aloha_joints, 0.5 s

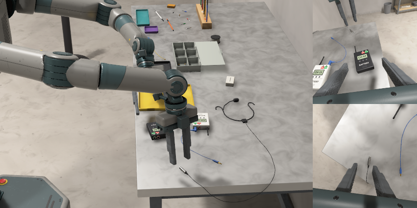R joints 94 29 -112 43 -81 76 -113, 820 -410 64, 8 -13 -99, 80 61 -1, 44. L joints 75 19 -86 82 -87 37 -26, 708 -134 69, 19 -77 -61, -98 -20 -5, 98. Torso joints 705. Camera 861 -1751 1086, -7 85 -52, 100 8 -1
[1.312, 0.334, -1.501, 1.436, -1.511, 0.645, -0.448, 0.77, 1.649, 0.497, -1.963, 0.759, -1.413, 1.323, -1.972, 0.34, 0.705]

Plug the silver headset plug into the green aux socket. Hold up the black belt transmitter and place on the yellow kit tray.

[1.286, 0.320, -1.518, 1.427, -1.602, 0.551, -0.289, 0.77, 1.608, 0.425, -1.957, 0.618, -1.411, 1.312, -1.970, 0.34, 0.705]
